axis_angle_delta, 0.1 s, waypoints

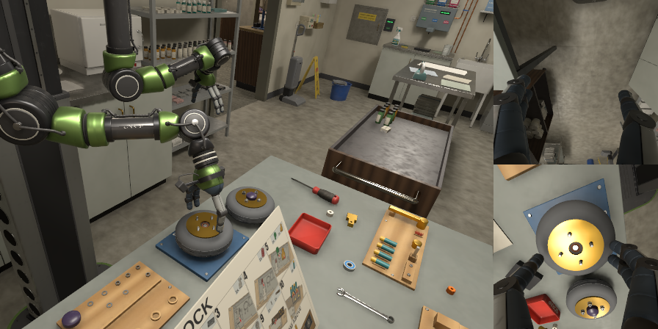R 496 70 105, 0 0 -100, -94 34 0, 98, tips 0 -58 145, 12 57 147, -12 57 146. L 167 551 193, 4 13 -99, -98 17 -1, 126, tips 0 75 145, 12 -74 147, -12 -74 147. Base. Camera 837 -486 648, -35 79 -50, 88 46 12

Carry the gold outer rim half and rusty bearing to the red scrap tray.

right position: 0.0 -0.1 -1.5; rotation: 0.48 -0.10 -0.87 0.4; gripper: 9.8; thumb: 0.0 0.0 0.0; index: 0.0 0.0 -0.1; middle: 0.0 0.0 0.0
left position: 0.0 0.0 0.0; rotation: 0.53 0.06 -0.84 0.5
base: 0.0 0.0 0.0
